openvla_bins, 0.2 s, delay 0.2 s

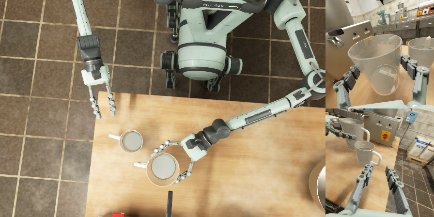R -206 13 874, 17 95 27, -98 18 -2, 38. L -1 210 853, -80 59 15, -57 -81 14, 100. Camera 969, 0 -12 -99

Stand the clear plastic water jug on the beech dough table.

128 127 128 128 128 128 84 106 142 130 128 128 129 200
